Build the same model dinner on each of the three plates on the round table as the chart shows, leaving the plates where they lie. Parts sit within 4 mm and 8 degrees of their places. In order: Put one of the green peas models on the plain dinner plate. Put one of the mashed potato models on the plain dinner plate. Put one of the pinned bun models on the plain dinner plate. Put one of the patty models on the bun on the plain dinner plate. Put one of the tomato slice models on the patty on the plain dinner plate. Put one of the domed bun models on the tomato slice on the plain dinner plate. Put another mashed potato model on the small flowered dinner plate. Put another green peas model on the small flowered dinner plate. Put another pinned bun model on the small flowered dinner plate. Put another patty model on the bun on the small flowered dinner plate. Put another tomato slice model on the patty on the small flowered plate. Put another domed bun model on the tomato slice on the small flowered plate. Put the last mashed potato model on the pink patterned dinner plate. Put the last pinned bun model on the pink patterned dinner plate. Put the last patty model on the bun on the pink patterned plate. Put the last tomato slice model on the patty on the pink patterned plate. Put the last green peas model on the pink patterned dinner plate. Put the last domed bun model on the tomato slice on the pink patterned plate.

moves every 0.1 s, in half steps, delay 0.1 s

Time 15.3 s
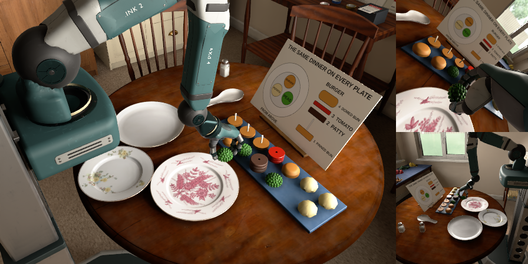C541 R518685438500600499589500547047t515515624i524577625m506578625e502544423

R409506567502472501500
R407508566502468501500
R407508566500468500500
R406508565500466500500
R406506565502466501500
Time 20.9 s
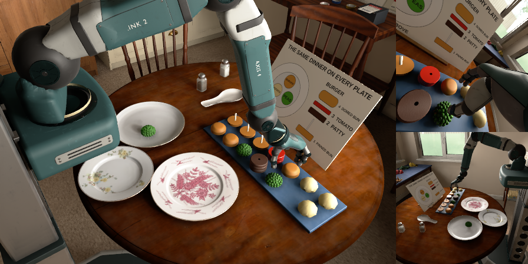C541 R569686425499600500597501522062t515508625i524585625m507586625e510550409

R571516463498508499500
R549516473500506500500
R532512482501504498500
R516506489
R505502496
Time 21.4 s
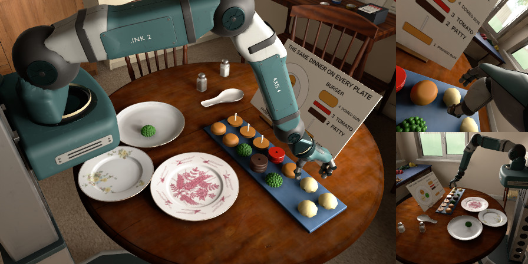C541 R584690418500600500599500516062t515508625i524585625m507586625e513560403

hold
R500500500500500500500
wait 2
R498510499
R498522499
R498530499
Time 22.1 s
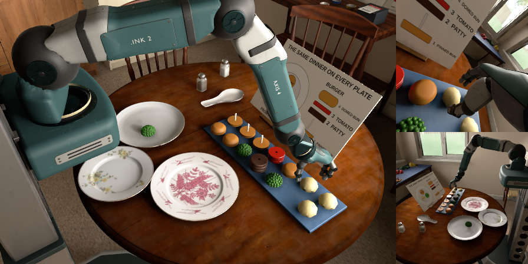C541 R584691418500600500599500516062t515508625i524585625m507586625e514561403

R498532499
R500526500
R500518500
hold
R500502500
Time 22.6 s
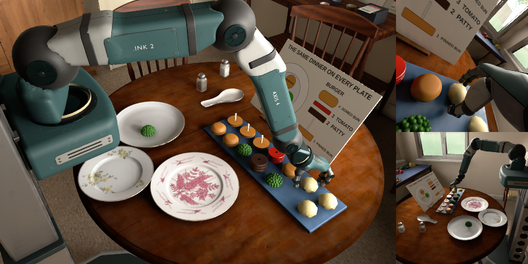C541 R584698418500600500599500516062t515508625i524585625m507586625e515568403

Rt500505500i500495500m500495500
hold
R500500500i500495500m500495500
Rt500504500i500495500m500495500
Rt500504500i500495500m500495500
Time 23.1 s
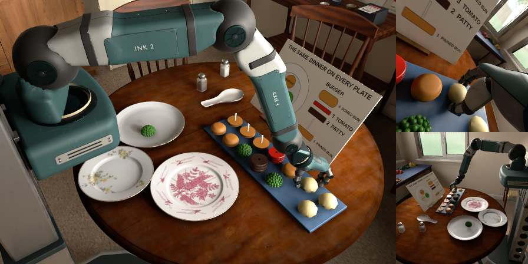C541 R584698418500600500599500516053t515513625i524580625m507581625e515568403

Rt500504500i500495500m500495500
Rt500502500i500499500m500499500
Rt500509499i500498499m500498499
Rt501514498i499495499m500495498
Rt501515498i499494499m500494498
Rt501515498i499492500m500492499
